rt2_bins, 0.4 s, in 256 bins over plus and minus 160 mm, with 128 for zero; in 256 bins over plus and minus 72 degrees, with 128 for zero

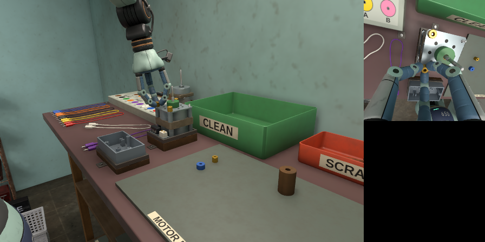R 461 213 123, 12 -13 -99, -33 -94 8, 8, tips 0 -11 146, 12 6 147, -11 6 146. Base. Camera 93 -427 300, 55 77 -31, 80 -59 -5

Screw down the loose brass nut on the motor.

0 128 128 128 129 123 105 255 128 119 132 138 134 134 118 136 134 128 128 128
